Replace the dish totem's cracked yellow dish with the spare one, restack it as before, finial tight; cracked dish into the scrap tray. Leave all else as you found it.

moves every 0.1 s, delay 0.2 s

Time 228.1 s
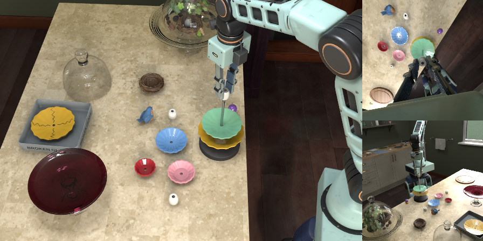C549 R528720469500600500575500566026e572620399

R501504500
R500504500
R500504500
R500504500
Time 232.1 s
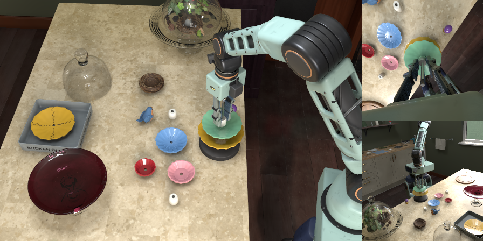C549 R528750469500600500575500567026e559628405

hold
hold
R500500500500500500514
hold
hold
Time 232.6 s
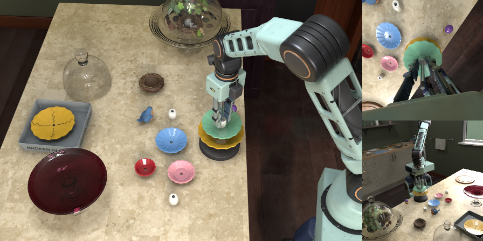C549 R528750469500600500575500566026e558628405

hold
R500498500
R500490500
R500479500
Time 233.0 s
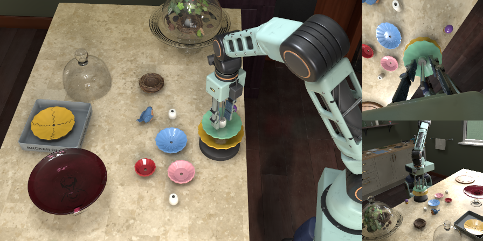C549 R528750469500600500575500566040e558628405

R500465500
R499454500e520488488
R497451500e518490489
R492454500500500500540
